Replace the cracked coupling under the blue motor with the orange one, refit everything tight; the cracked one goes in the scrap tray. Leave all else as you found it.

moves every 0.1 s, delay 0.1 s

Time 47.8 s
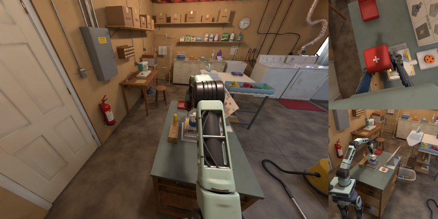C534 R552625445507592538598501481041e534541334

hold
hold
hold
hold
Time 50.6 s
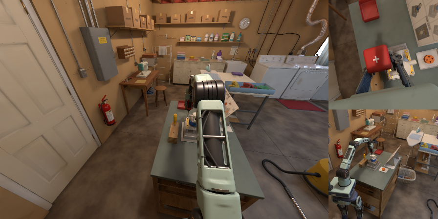C534 R552624445507592539598501481041e534541333

hold
hold
R499496499
R496484496
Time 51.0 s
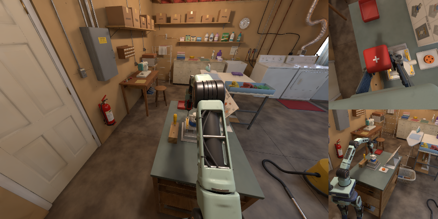C534 R552624445507592539598501481041e534541333

R484479483
R470484469500501500500
R462497461
R461507460499501500500
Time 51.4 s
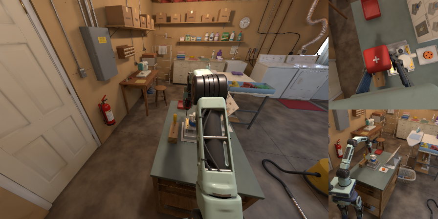C534 R545618437506592538598501481041e530532326

R463512461499501500500
R464514462499501500500
R466516464499502500500
R469518468
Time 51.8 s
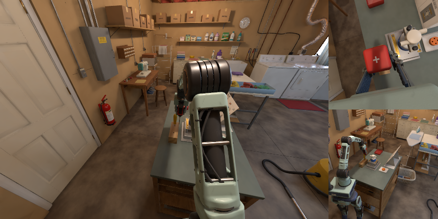C534 R529623420507592538598501479041e521522314

R479520479
R490519489
R498511497
R500503499500500501500
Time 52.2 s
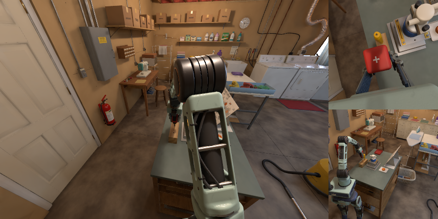C534 R520631410508592537598500478041e516520310

hold
hold
R500502500
R499505500501500500500
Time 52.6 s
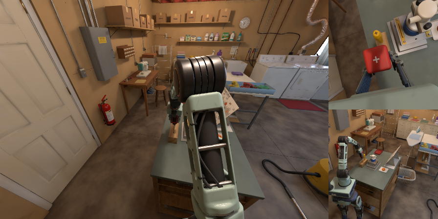C534 R519632410507593537598501478041e516520310

R499508499
R500508499
hold
R500501500
